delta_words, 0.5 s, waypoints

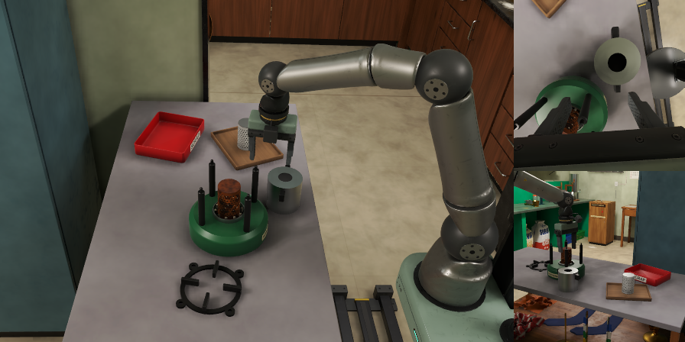R 70 769 1054, 1 100 6, 99 0 -16, 80. Base. Camera 1753, 3 61 79, 100 -5 0

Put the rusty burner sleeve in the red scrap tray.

R left 99 up 21 near 76 tipaway 10 tipright 2
